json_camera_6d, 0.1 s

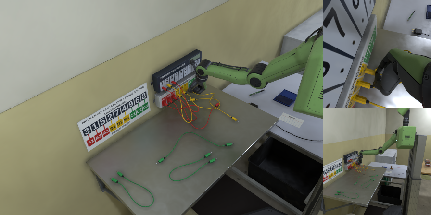R 163 -83 1561, -60 64 48, 66 6 74, 0, tips 17 39 105, 19 52 107, 7 44 66, -10 41 58. Base. Camera 1030, -8 -76 -65
{"arm": {"position": [0.163, -0.083, 1.561], "rotation": [-0.445, -0.767, 0.462, 0.664, 0.063, 0.745], "gripper": 0.000, "thumb": [0.017, 0.039, 0.105], "index": [0.019, 0.052, 0.107], "middle": [0.007, 0.044, 0.066], "ring": [-0.010, 0.041, 0.058]}, "base": [0.000, 0.000, 0.000]}

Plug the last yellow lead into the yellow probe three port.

{"arm": {"position": [0.153, -0.089, 1.566], "rotation": [-0.444, -0.770, 0.457, 0.660, 0.064, 0.749], "gripper": 0.000, "thumb": [0.021, 0.059, 0.091], "index": [0.024, 0.031, 0.091], "middle": [0.007, 0.044, 0.064], "ring": [-0.010, 0.042, 0.057]}, "base": [0.000, 0.000, 0.001]}
